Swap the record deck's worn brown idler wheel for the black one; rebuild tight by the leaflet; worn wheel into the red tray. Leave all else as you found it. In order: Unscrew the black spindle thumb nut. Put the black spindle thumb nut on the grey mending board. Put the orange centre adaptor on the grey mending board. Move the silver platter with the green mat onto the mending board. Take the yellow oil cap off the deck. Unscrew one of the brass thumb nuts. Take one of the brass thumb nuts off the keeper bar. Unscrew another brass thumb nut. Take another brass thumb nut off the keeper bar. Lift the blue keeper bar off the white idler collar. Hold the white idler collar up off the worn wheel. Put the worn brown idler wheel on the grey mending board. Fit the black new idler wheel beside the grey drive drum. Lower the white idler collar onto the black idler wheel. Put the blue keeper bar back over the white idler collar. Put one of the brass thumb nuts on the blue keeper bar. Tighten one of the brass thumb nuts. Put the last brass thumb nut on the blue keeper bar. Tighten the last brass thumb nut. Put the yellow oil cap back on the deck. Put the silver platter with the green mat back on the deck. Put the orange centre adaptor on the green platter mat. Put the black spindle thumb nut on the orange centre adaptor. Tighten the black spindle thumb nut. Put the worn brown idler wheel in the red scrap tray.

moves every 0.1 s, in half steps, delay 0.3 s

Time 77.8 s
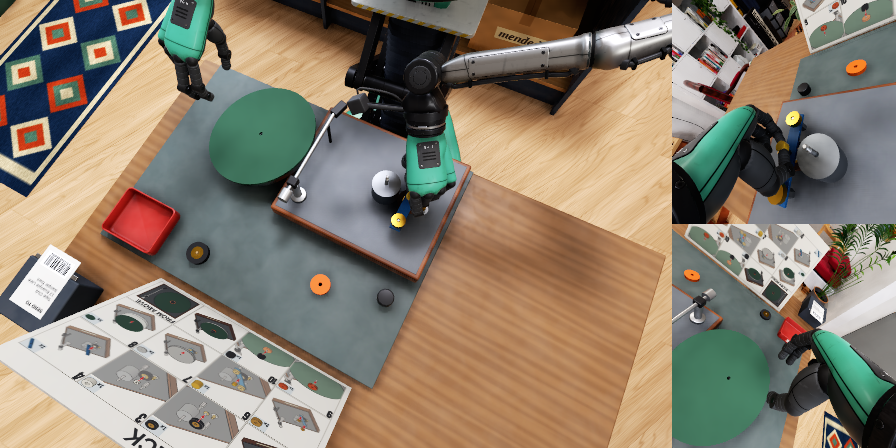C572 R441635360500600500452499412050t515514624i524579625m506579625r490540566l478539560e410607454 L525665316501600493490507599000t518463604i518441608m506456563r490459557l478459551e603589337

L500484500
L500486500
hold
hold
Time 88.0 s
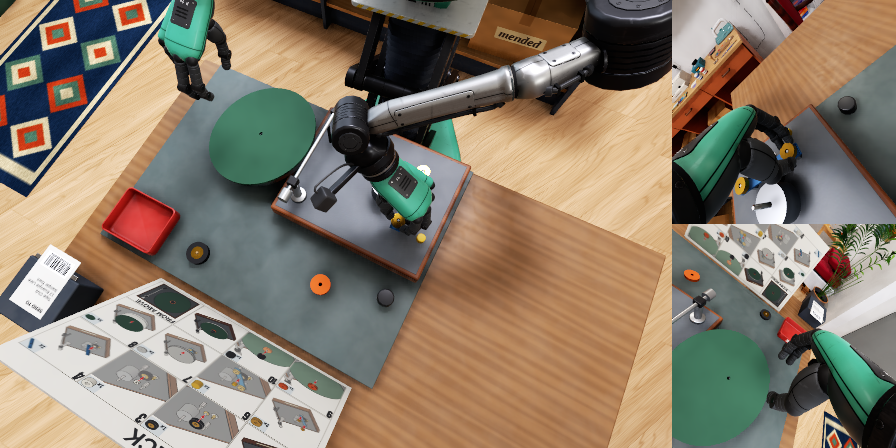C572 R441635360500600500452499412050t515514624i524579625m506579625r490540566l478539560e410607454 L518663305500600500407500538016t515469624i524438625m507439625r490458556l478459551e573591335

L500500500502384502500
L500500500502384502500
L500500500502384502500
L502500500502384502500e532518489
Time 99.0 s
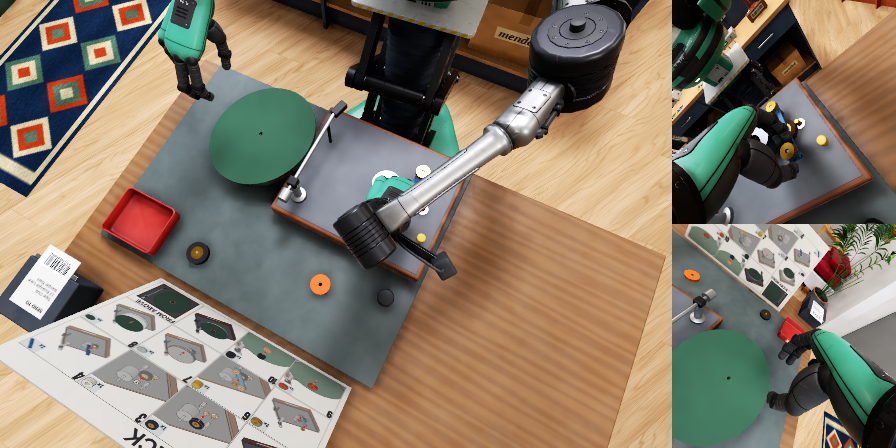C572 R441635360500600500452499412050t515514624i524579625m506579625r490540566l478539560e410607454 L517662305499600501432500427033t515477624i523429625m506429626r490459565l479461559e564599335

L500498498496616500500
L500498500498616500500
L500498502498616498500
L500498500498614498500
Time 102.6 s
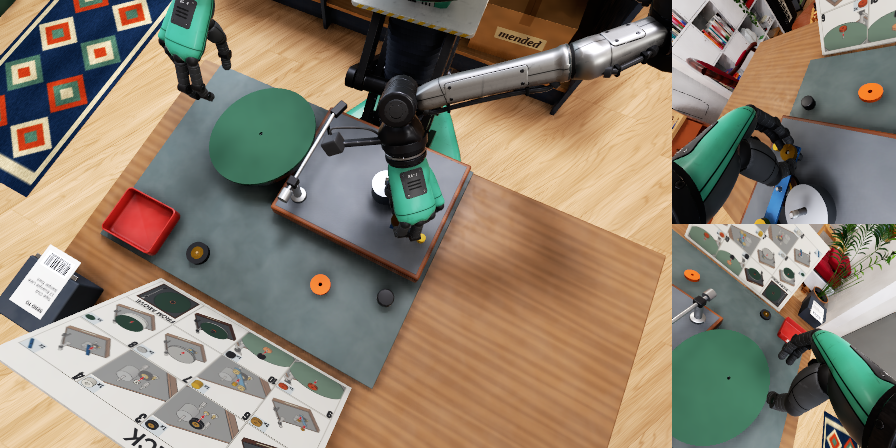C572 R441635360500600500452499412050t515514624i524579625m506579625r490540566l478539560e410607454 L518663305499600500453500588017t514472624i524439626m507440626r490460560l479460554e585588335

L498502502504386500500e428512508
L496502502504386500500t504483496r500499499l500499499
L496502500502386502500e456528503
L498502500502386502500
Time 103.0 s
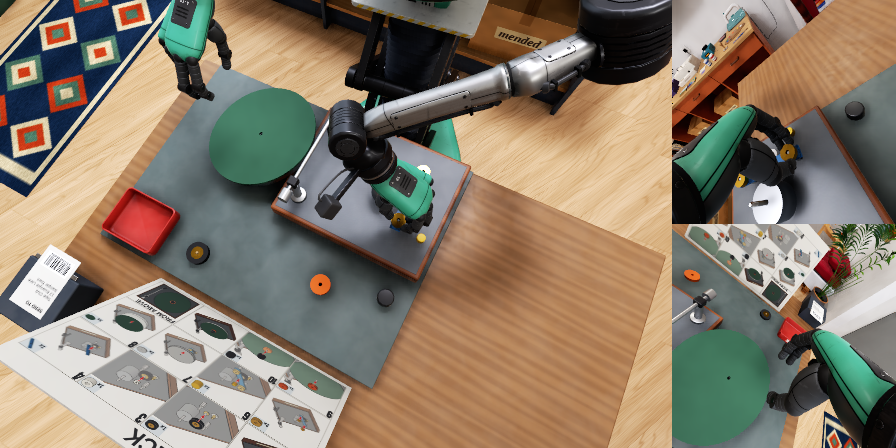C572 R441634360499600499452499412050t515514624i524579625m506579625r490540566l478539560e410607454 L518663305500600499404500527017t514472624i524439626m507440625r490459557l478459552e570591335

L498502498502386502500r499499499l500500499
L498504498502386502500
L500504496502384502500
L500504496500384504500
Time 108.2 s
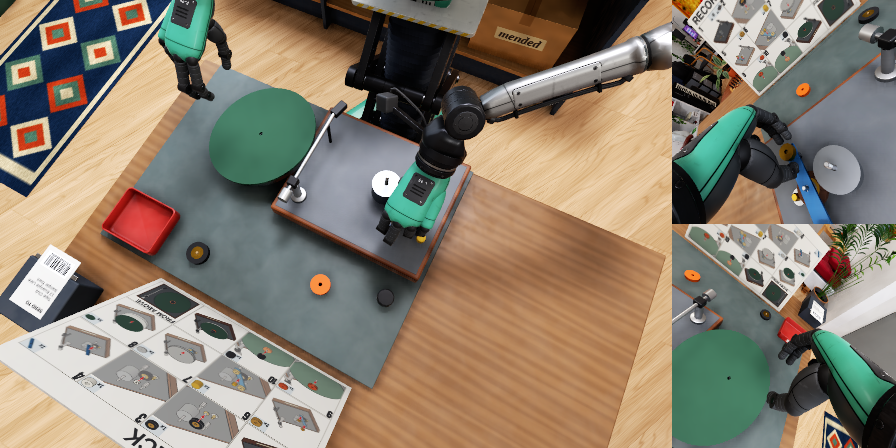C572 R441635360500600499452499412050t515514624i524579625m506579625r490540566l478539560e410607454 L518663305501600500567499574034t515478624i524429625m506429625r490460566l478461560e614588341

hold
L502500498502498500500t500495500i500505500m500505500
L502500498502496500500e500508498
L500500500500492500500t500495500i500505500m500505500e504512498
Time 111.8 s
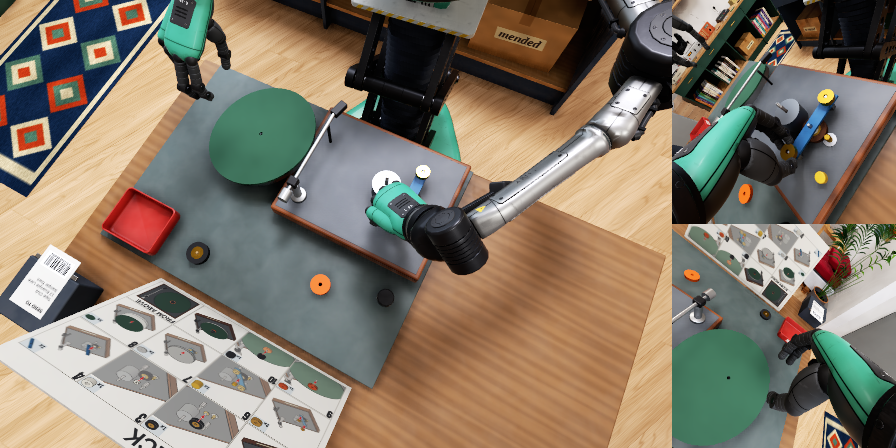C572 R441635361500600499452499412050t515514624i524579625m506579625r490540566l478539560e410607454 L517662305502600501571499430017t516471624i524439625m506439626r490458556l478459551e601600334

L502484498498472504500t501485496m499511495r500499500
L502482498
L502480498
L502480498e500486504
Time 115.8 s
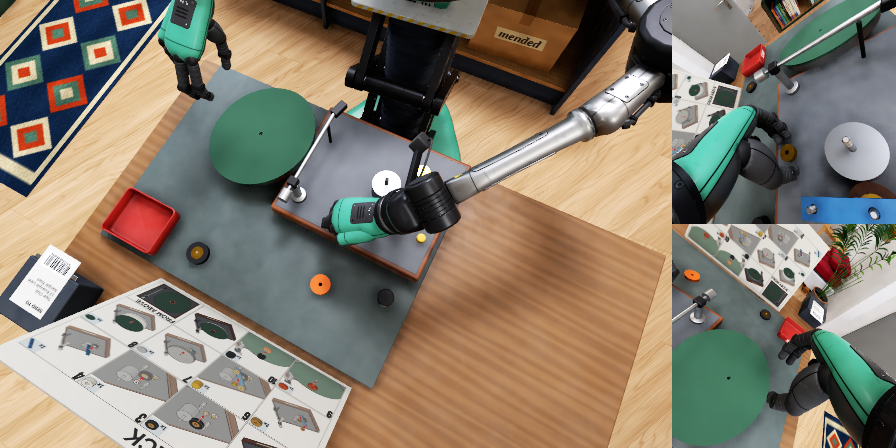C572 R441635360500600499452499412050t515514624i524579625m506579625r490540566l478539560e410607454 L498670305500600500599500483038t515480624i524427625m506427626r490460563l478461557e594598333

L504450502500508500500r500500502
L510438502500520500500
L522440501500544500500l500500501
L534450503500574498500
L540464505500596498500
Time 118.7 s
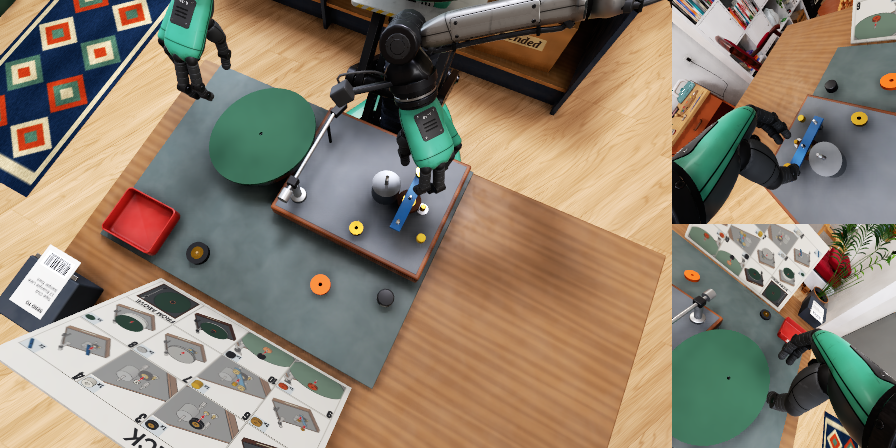C572 R441635360500600499452499412050t515514624i524579625m506579625r490540566l478539560e410607454 L525652322499600500472500596038t515480624i524427625m506427626r490460566l479461560e603577342

L516502515498594500500
L514502512500580500500e583570533
L512502508500562500500
L508502504500538500500
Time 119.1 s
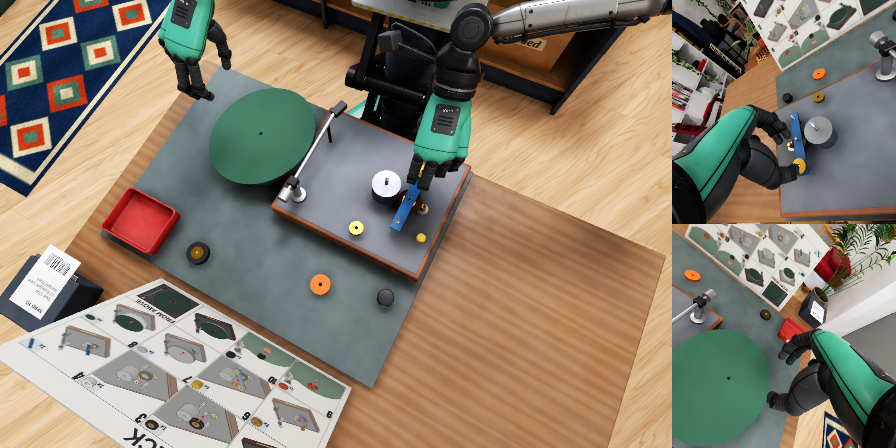C572 R441635360500600499452499412050t515514624i524579625m506579625r490540566l478539560e410607454 L528652326500600500542500591038t515480624i524427625m506427626r490460566l479461560e626586349

L502500502500518502500
hold
hold
hold
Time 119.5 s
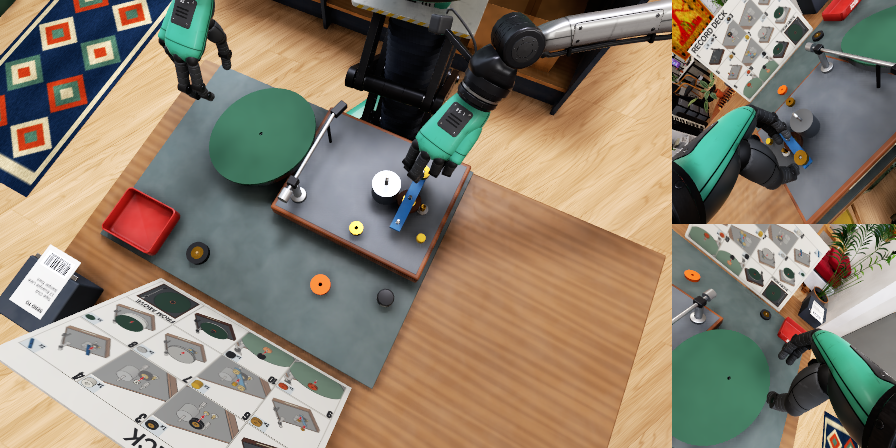C572 R441635360500600499452499412050t515514624i524579625m506579625r490540566l478539560e410607454 L530652328500600500574500568038t515480624i524427625m506427626r490460566l479461560e634594353

L502516498500498498500
L504532496
L504536498500498498500
L502528500
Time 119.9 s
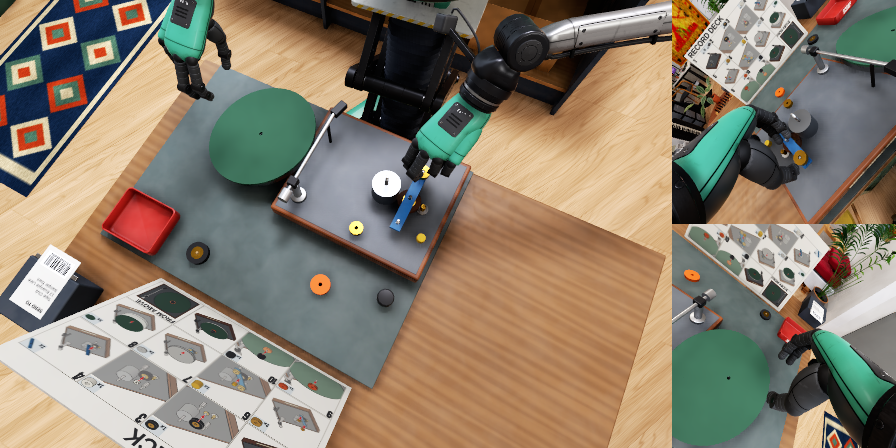C572 R441635360500600499452499412050t515514624i524579625m506579625r490540566l478539560e410607454 L530652328499600500574500567038t515480624i524427625m506427626r490460566l479461560e634594353

L500522500e496512494
L500520500e502516496
L502520500
L500520500
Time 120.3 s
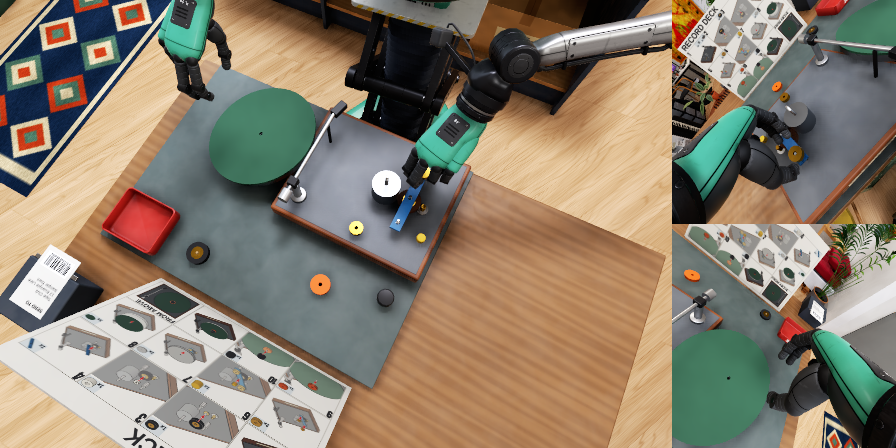C572 R441635360500600500452499412050t515514624i524579625m506579625r490540566l478539560e410607454 L530659328501600500574499568038t515480624i524427625m506427626r490460566l479461560e633597352

L500512500
hold
hold
hold
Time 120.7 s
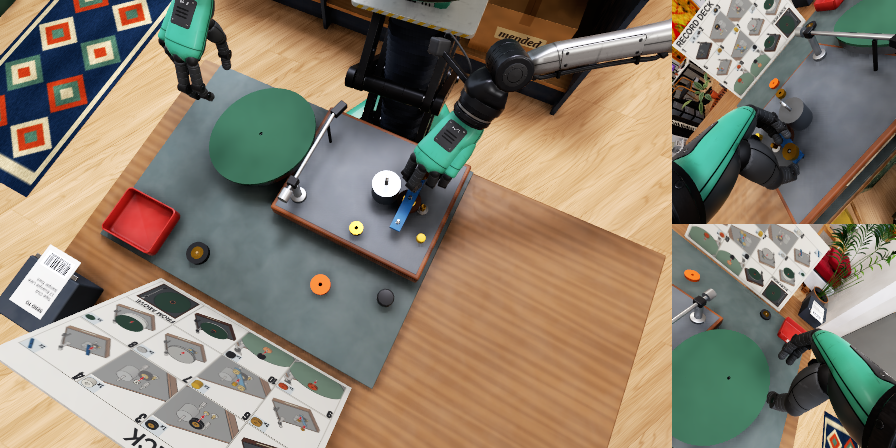C572 R441635360500600499452499412050t515514624i524579625m506579625r490540566l478539560e410607454 L530663328501600500574500568038t515480624i524427625m506427626r490460566l479461560e633598351

Lt500494500i500505500m501506500
hold
Lt500495500i500505500m500506500
Lt500495500i500505500m500506500
Lt500496500i500505500m500506500
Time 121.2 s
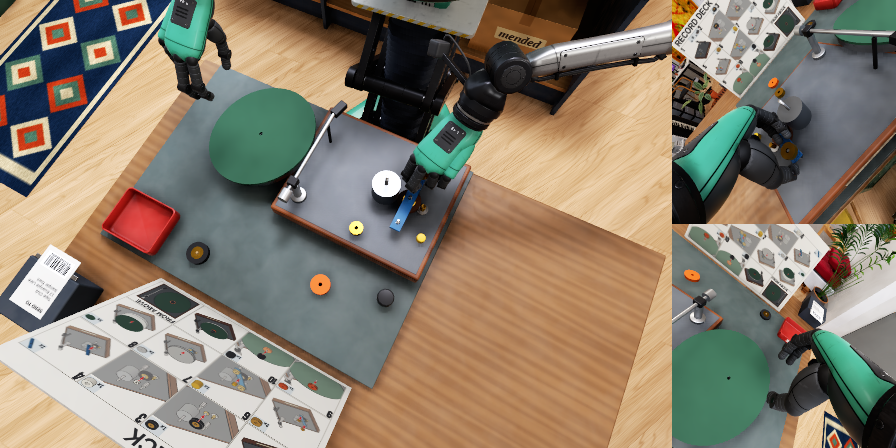C572 R441635360500600499452499412050t515514624i524579625m506579625r490540566l478539560e410607454 L530663328501600500574500568032t515477625i524429625m506430626r490460566l479461560e633599351

Lt500495500i500505500m500506499
Lt500500499i500505500m500506499
Lt500495498i500503499m500503498
Lt502482494i499508497m499508496r500500498l500500498
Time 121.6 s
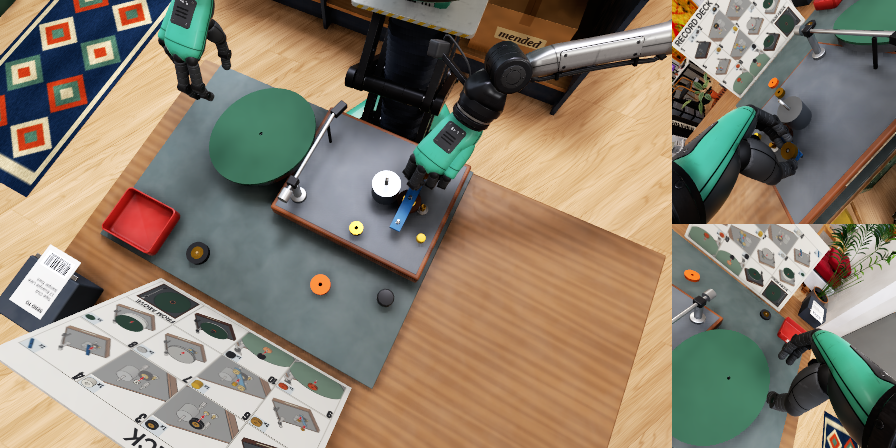C572 R441635360500600499452499412050t515514624i524579625m506579625r490540566l478539560e410607454 L530663328501600500574500568021t515472625i524435626m507438626r490460566l479461560e633599351

Lt503471490i498513495m499512494r500500497l501500497
L500498500500476500500t503469488i497515495m499513494e490506488
L500498500502434502500r500500497l501499497
L498498500502402502500t504471488i497516494r500500497
L496498500500388500500m500513494l500500498
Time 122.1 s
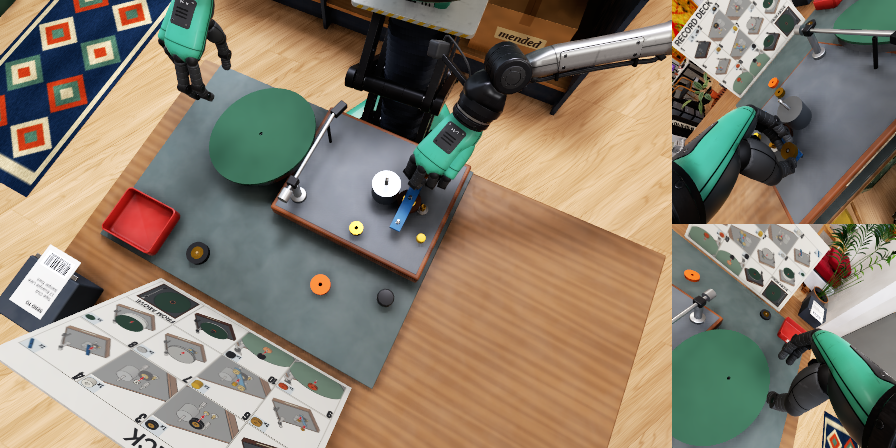C572 R441635360500600499452499412050t515514624i524579625m506579625r490540566l478539560e410607454 L531663328501600500573499569016t515469624i524437625m506441625r490460564l479461557e632599350

L496498500500384500500r500500497l500500498e378464442
L496498500500384500500e374468452
Re500494502 L496498500502384500500i498514495r500499497l500499498e379478464
L494498500502384498500e387468480
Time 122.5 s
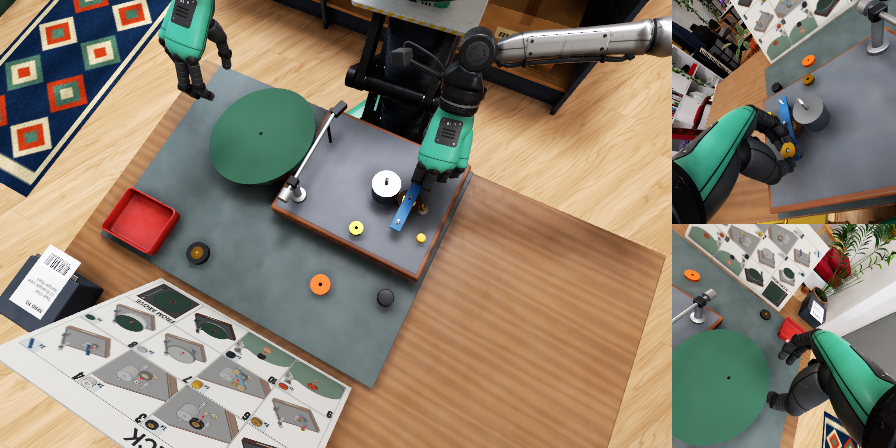C572 R441635361499600499452499412050t515514624i524579625m506579625r490540566l478539560e410607454 L531663328499600501512499599015t513469624i523438625m506440625r490460560l479460555e615594340

L494498500502384498500t508470488l500499498e396454495
L494498500502384498500e410448507
L494498500502382500500r500499499l500499499e432472506
L496498498502382502500
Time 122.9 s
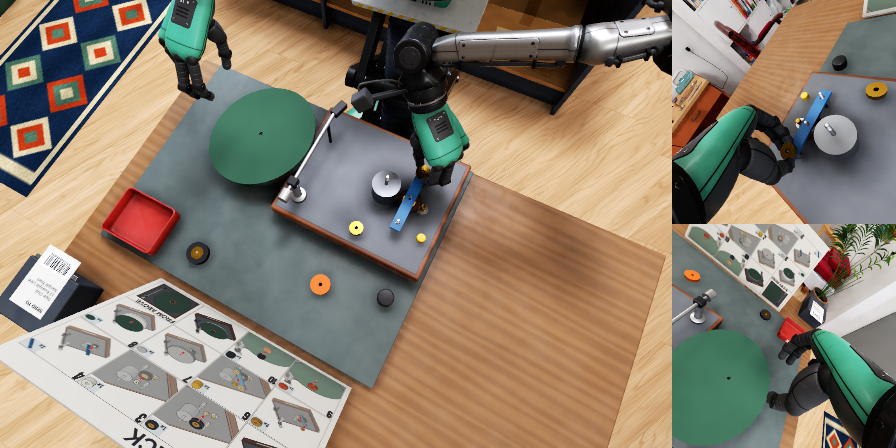C572 R441635361499600500452499412050t515514624i524579625m506579625r490540566l478539560e410606454 L531663328499600500444499583015t512469624i524438625m507440625r490459558l478459553e597591335

L496498498502384502500
L498500496502384502500t508471488i497516494r499499499e492522492
L498500496502384502500
L500500496502382502500
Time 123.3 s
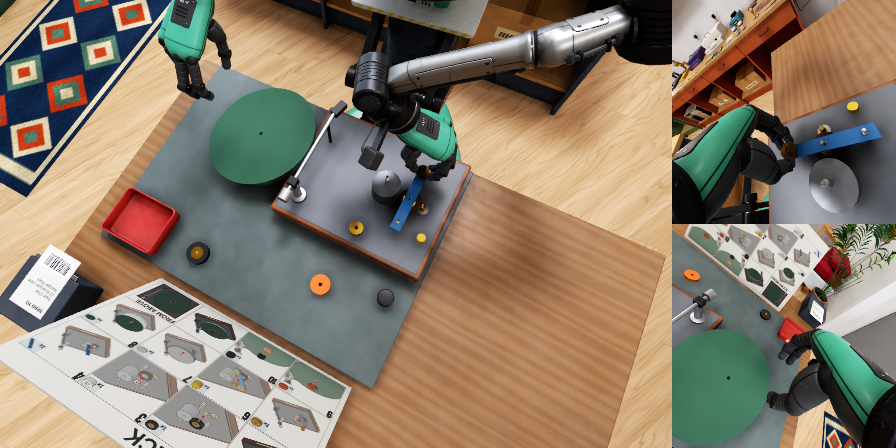C572 R441634361500600499452499412050t515514624i524579625m506579625r490540566l478539560e410607454 L530663328500600499400500504015t513469624i524437625m507440625r490458556l478458551e582587335

L500500496502382502500
L502500496502382502500
L502500496502382502500
L504500496502382504500
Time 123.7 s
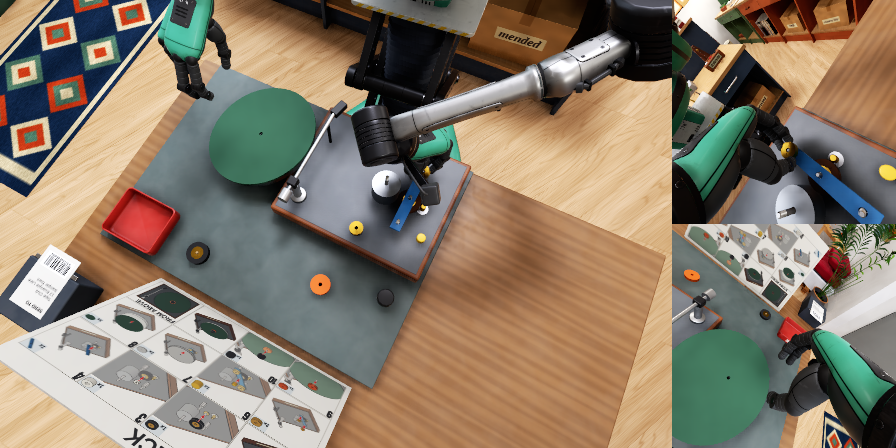C572 R441635361500600499452499412050t515514624i524579625m506579625r490540566l478539560e410606454 L530663328501600499422500437015t515469624i524437625m507440625r489458556l478458551e584590334

L504500498502384504500
Re500500498 L504500498502384504500e599498529
L504500498502382502500
L504500500500382502500e603508545
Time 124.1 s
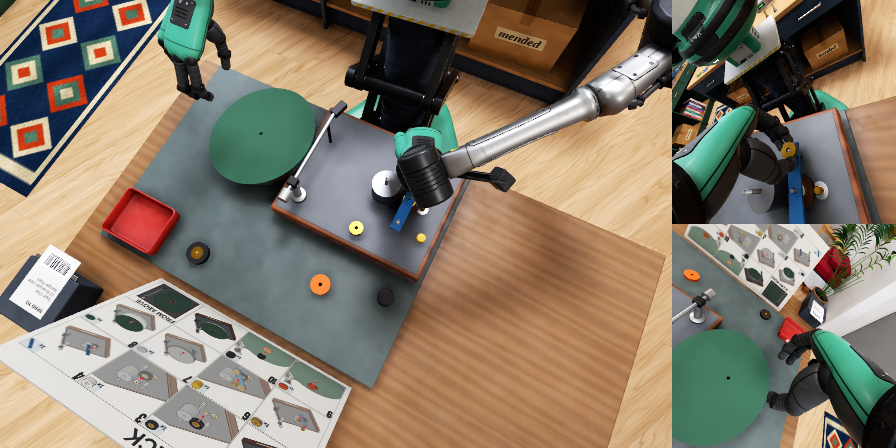C572 R440635360500600499452499412050t515514624i524579625m506579625r490540566l478539560e410606454 L529663328501600500504500400016t515469624i523437625m507441625r489458556l478458551e602593335

L504500500500384502500e602524549
L504500502500388504500
L502500502502404504500
L500498504502444504500
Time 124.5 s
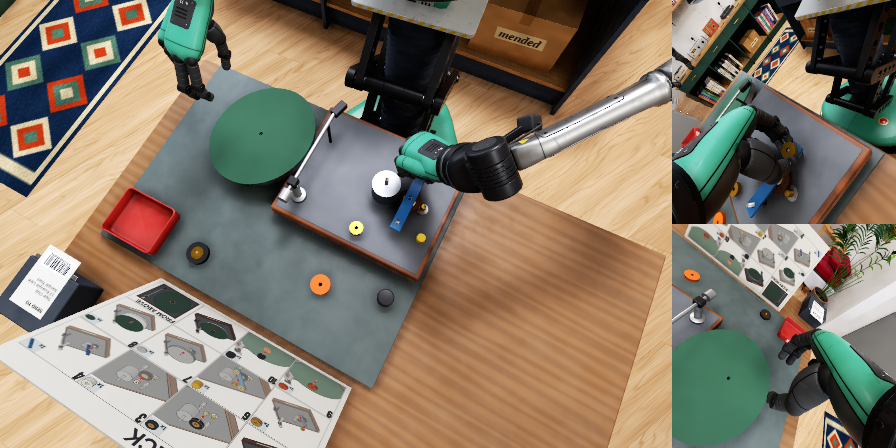C572 R441635360500600499452499412050t515514624i524579625m506579625r490540566l478539560e410606454 L530663328501600500569499428015t515469624i523437625m507441625r489458556l478458551e617593341

hold
hold
hold
L500500504498502500500t504480493i499510496m499508496e504510500
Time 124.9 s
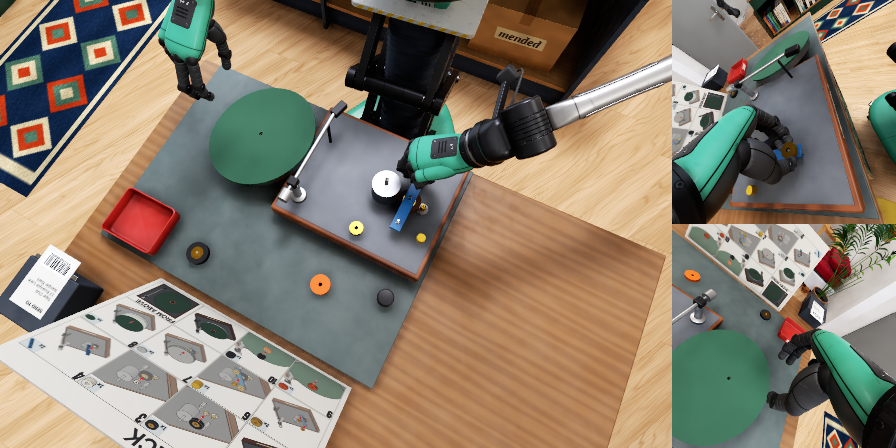C572 R441635360500600499452499412050t515514624i524579625m506579625r490540566l478539560e410607454 L530663327500600501599500484016t515469624i523437625m507441625r489458556l478458551e630595349

L500500504498506500500t501495499i500503499m500502499e502514498
L500498504500514500500t500501500i500499500m500499500e498514494
L500496502500528500500t500501500i499499500m500499500
L500494502500548500500t500501500i499498500m500498500
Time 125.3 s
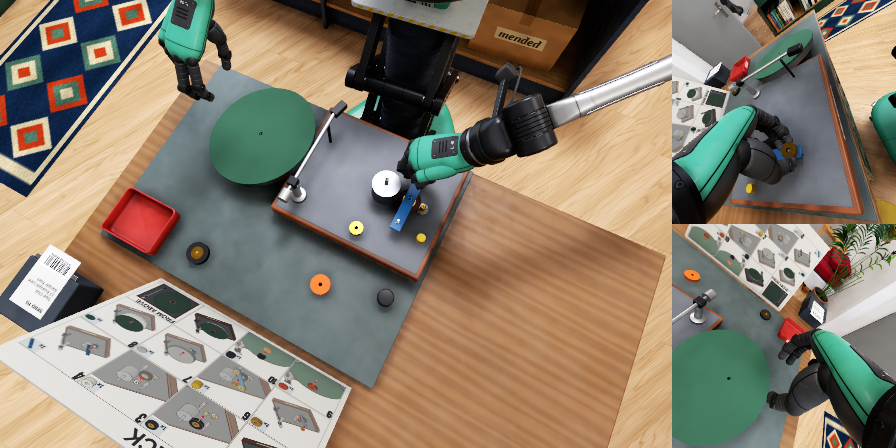C572 R441635360500600500452499412050t515514624i524579625m506579625r490540566l478539560e410606454 L530663327500600500599500484016t515469624i524437625m507440625r489458556l478458551e630596349

L500494502500570500500t500502500i500498500m500498500
L500496502500592500500t500506500i500494500m500492500r500501502l500501501
L500500500500606500500t500506500i500494500m500491499r501503503l500500503
L498500500500614500500t500504500i500497500r500501506l500501504
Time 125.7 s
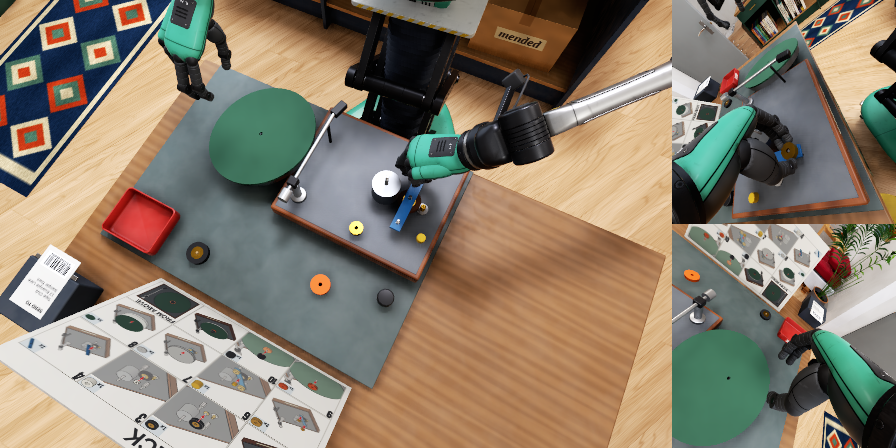C572 R441635360500600499452499412050t515514624i524579625m506579625r490540566l478539560e410606454 L530663328501600500591499459022t515472624i523434625m507437625r489458556l478458551e625598345

L498500500498616498500t500501500m500498500r500501504l501503504e399494459
L498500500498616498500l501502505
L500500500498616498500r500500502e405482479
L500500502498616498500r500500502
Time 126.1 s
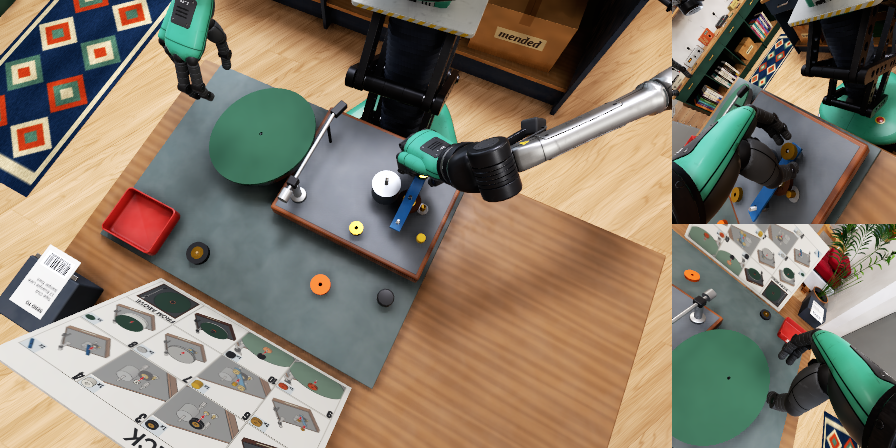C572 R441635360500600499452499412050t515514624i524579625m506579625r490540566l478539560e410606454 L530662328500600500547500412034t515478624i523429625m507428625r490460559l478459554e613599338

L500498500498616498500r500500502l500500502
L500498500498616498500r500500502e438484498
L498500500496616498500r500500502e444456506
L500500500496616498500r500500502l501500500e460448513
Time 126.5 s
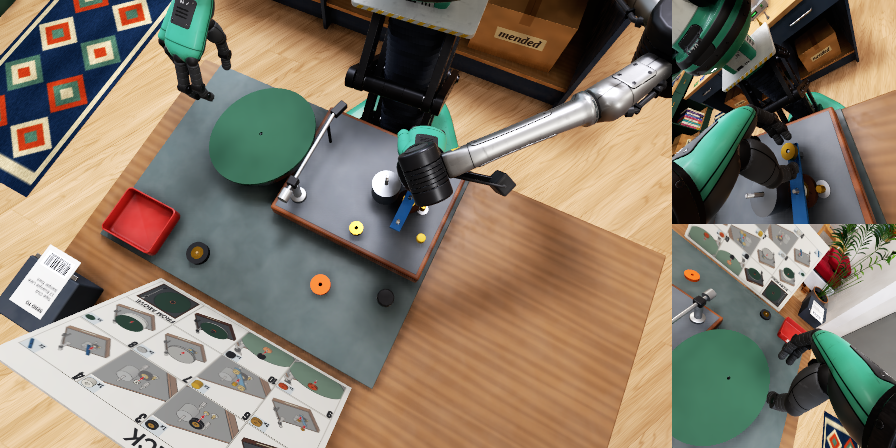C572 R441635360500600500452499412050t515514624i524579625m506579625r490540566l478539560e410607454 L530662328499600500457500410034t515478624i523429625m507429625r490460563l478461559e591596333

L500498500496616498500e473446517
L500498500496616500500e489448518
L500498498496616500500
L500498500496616500500
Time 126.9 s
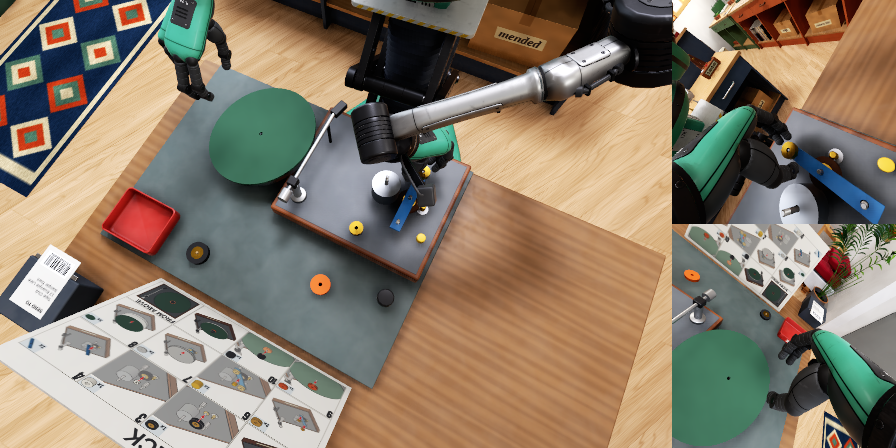C572 R441634360500600499452499412050t515514624i524579625m506579625r490540566l478539560e410606454 L530662328500600501408500461034t515478624i523429625m507429625r490460566l478461560e583590334

L500500500498616500500e542474513
L500498500498616500500e562482512
L502496500498616498500
L502498500496616500500
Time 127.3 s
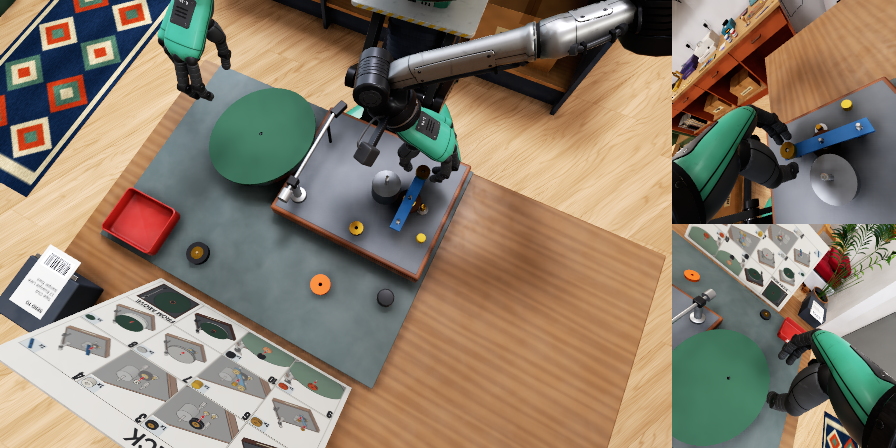C572 R441635360500600500452499412050t515514624i524579625m506579625r490540566l478539560e410606454 L530662328500600500414500550034t515478624i523429625m507429625r490460566l479461560e587580338

L502500500498616500500
L500500500498616502500e631552528
L500500500498614502500e635576536
L504504498498610502500
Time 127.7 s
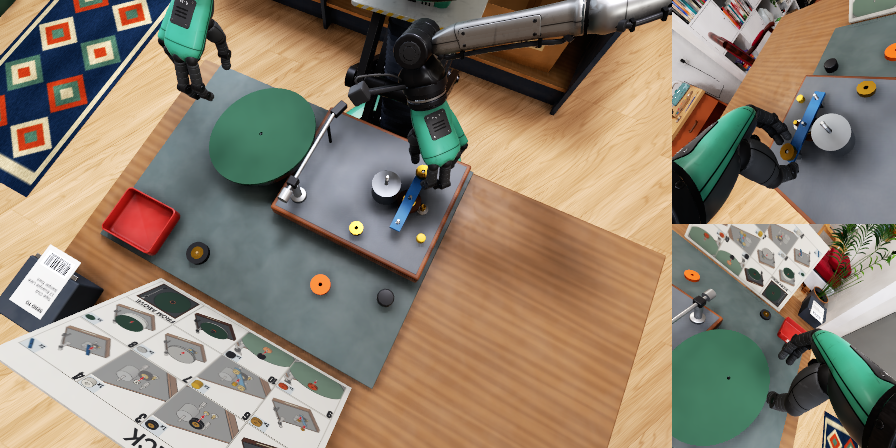C572 R441635360500600499452499412050t515514624i524579625m506579625r490540566l478539560e410606454 L530662328500600500469500595034t515478624i523429625m507429625r490460566l479461560e600580340

L504506498498606500500
L502502498498572502500
L500498498498530504500
hold
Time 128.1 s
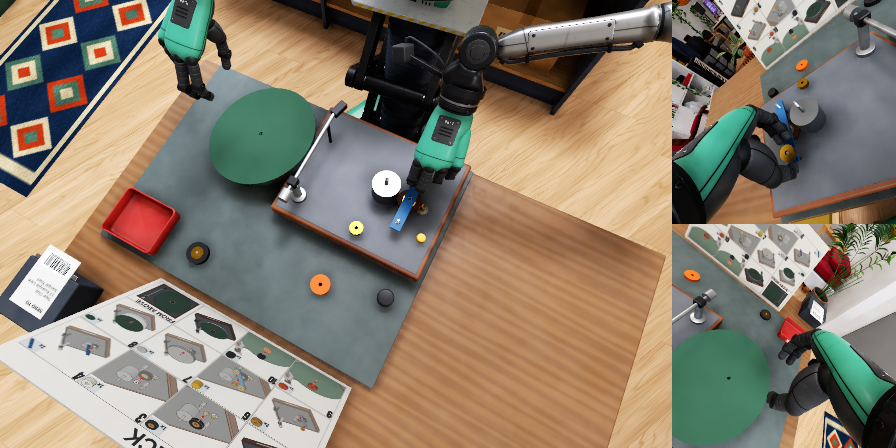C572 R441635360500600499452499412050t515514624i524579625m506579625r490540566l478539560e410606454 L530663328501600500556499583034t515478624i523429625m507429625r490460566l479461560e629594349

L500500500502500502500
hold
hold
L500500500500498500500t500498500i500501500m500501500
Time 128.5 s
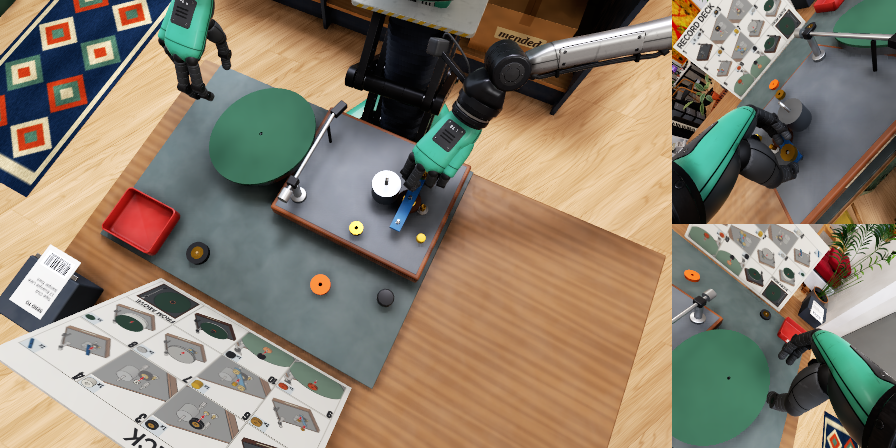C572 R441635360500600499452499412050t515514624i524579625m506579625r490540566l478539560e410606454 L530663328500600499574501568034t515478624i523429625m507429625r490460566l479461560e632596351

L500500500500496498500t500495500i500505500m500505500
L500500500500494498500t500495500
L500500500500490500500t500495500i500505500m500505500e498508496
L500498500500486500500t500501500i500505500m500505500
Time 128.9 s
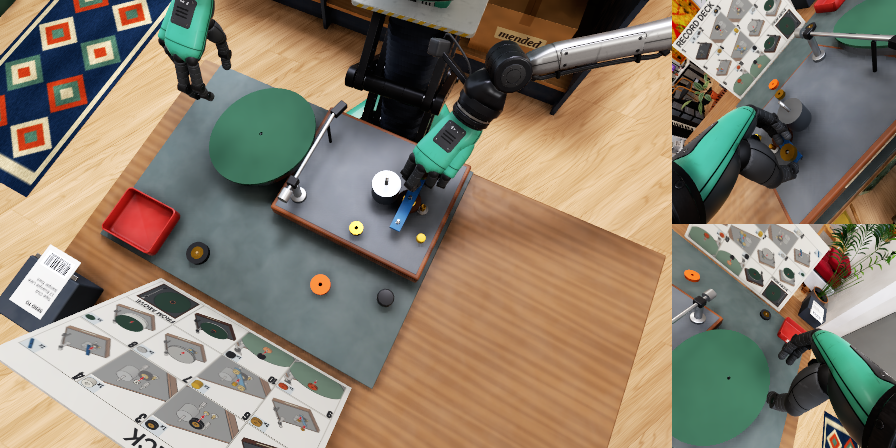C572 R441635360500600499452499412050t515514624i524579625m506579625r490540566l478539560e410606454 L530663328500600500573500568032t515477624i523430625m507430625r490460566l479461560e632596351

L500498500500482500500t500501500i500505500m500505500
L498496498500474500500i500505500m500505500
L500500502500464500500i500505500m500505500
L500500502502450500500t501497500i500501500m500501500
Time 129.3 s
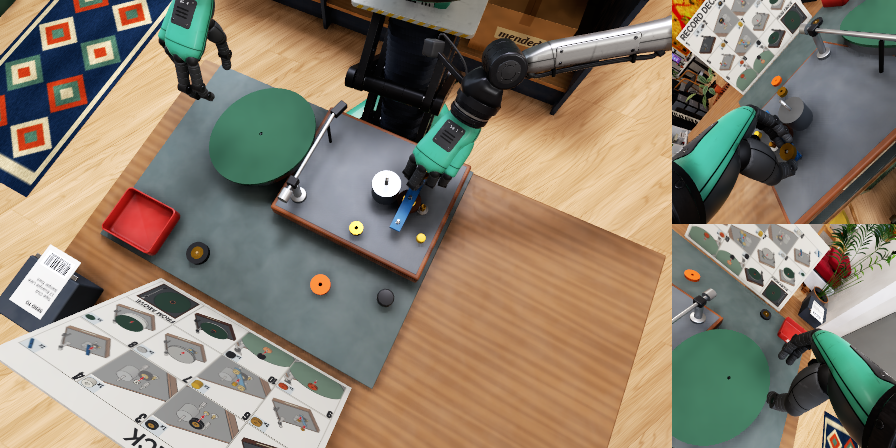C572 R441635361500600500452499412050t515514624i524579625m506579625r490540566l478539560e410607454 L530663328500600500568500573023t515473625i523436625m507435625r490460566l479461560e631597350

L500502502502436500500t501491498i499503498m499503498r500500499l500500499
L500502502502414500500t501485496i499506497m499507496r500500497l500500497
L500500502502398500500t502482495i499508497m499509496l501500497e391464455
L500500502502388500500t501484495r500500497
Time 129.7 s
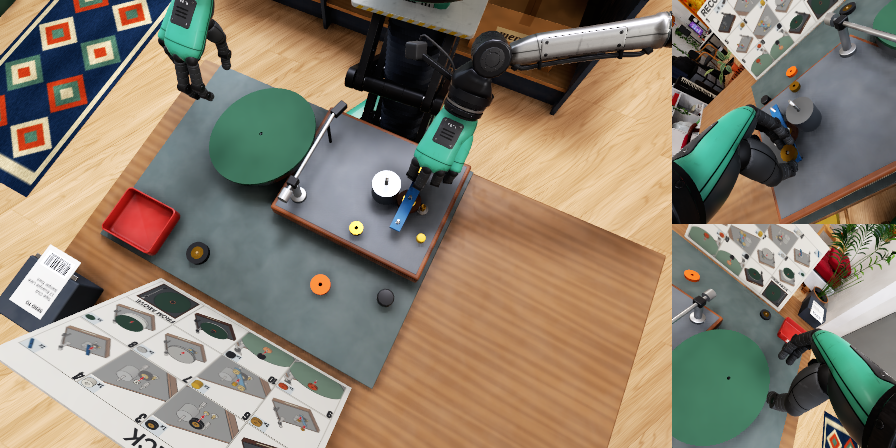C572 R441635360500600499452499412050t515514624i524579625m506579625r490540566l478539560e410607454 L530663328500600500548500588021t515475625i524440626m507438626r490460566l479461560e626594347

L500500502502386498500i498508498r500500497l501499497e383476470
L500500502502386498500m500510497
L498500504502386500500t501485496m500510496r500500497l500500498e406488489
L498502504502386500500i499509497r500499497l500500498e420480499
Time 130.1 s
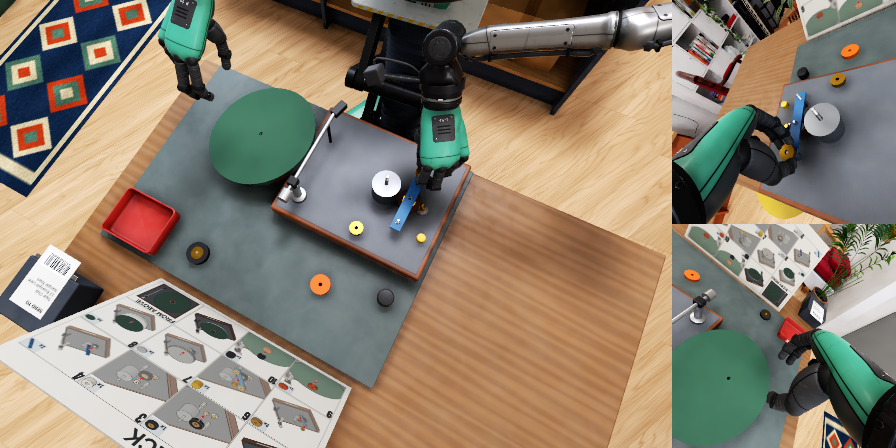C572 R441635360500600500452499412050t515514624i524579625m506579625r490540566l478539560e410607454 L530663328499600500472499596017t515471624i524440625m506438625r490460563l479461557e601588337

L498502504504386500500
L498502504504386502500e454494501
L498502502504386502500r500499498l500499498e470498501
L496502502502386502500
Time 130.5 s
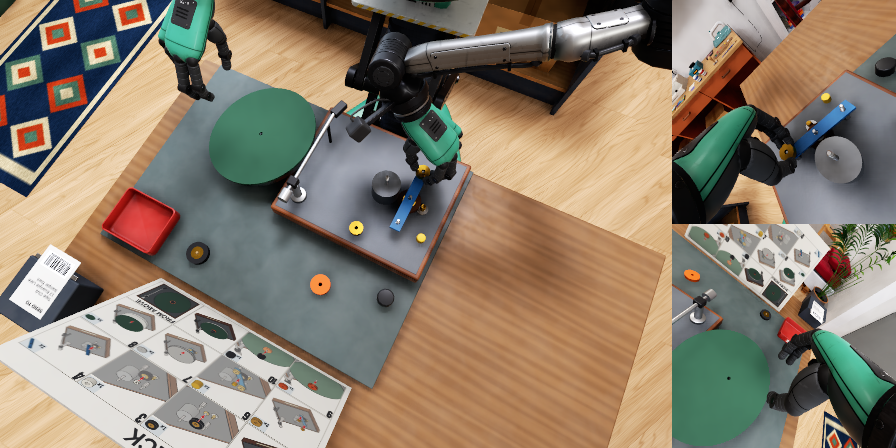C572 R441635360499600500452499412050t515514624i524579625m506579625r490540566l478539560e410606454 L530663327500600499416500554017t515471624i524440625m507438625r490460559l479460554e588585336

L496502502502386502500
L496502500502386504500r499499499l500499499e524520493
L496502500502384504500
L496502500502384504500
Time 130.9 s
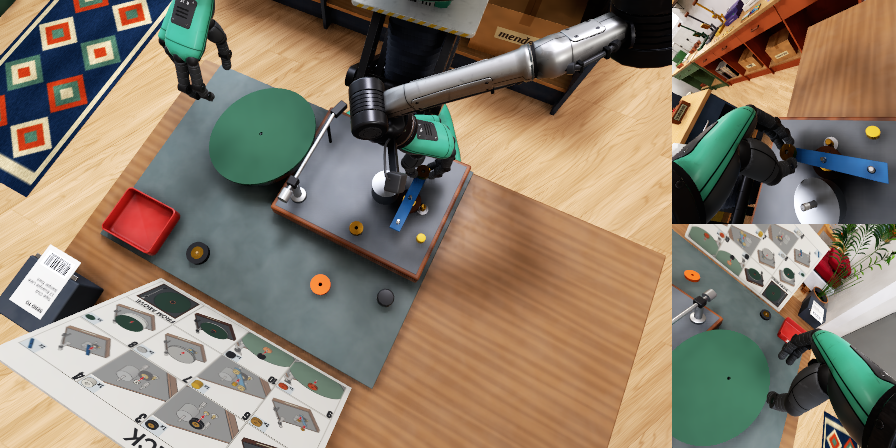C572 R441635360500600500452499412050t515514624i524579625m506579625r490540566l478539560e410606454 L531663328501600499406501467017t515471624i524440625m507438625r490459557l478459551e582587335

L498502498502384504500
L498502498500386504500
L498502498500386504500
L498502496500384504500
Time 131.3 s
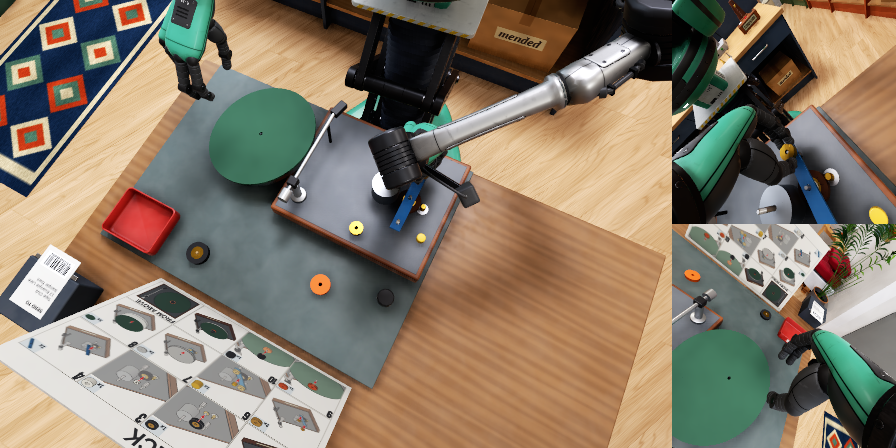C572 R441635360500600499452499412050t515514624i524579625m506579625r490540566l478539560e410607454 L530663328501600500459500409017t516471624i524440625m507438625r490458556l478458551e592590334

L498502496500384504500
L498502494500384504500e601514539
L500502494500384504500e603530545
L500502494500386504500
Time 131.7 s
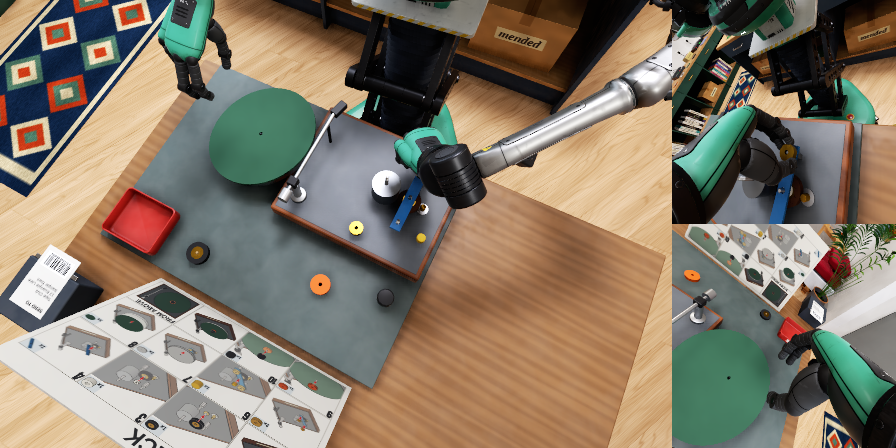C572 R441635361500600499452499412050t515514624i524579625m506579625r490540566l478539560e410607454 L530663328502600500537499407017t515471624i524441625m507438625r490458556l478458551e610591339

L500502494500394504500
L500500496498430504500
L500500496498470504500
hold
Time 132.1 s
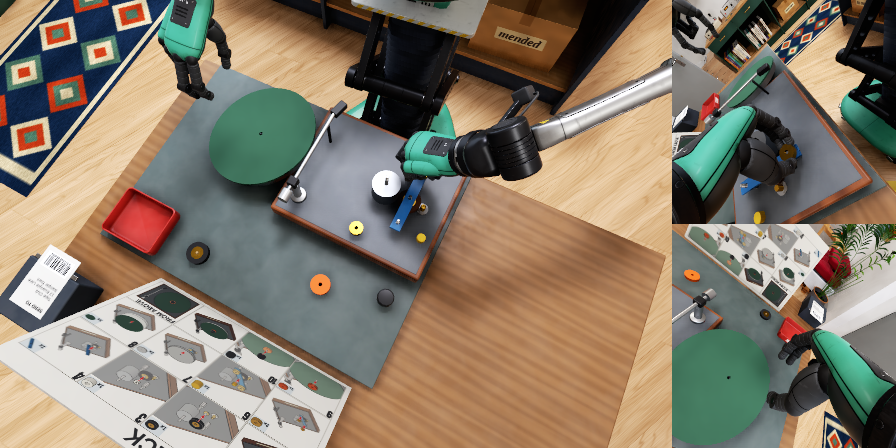C572 R441634361500600499452499412050t515514624i524579625m506579625r490540566l478539560e410607454 L530663328502600500593498462017t515471624i524441625m507438625r490458556l478458551e627594348

hold
Lt500487496i498506498m499507497r500499500e504510500
L502502496498504500500t500495499i499502499m500503499
L502500496498514500500t500501500i500499500m500499500r500501500e498516494
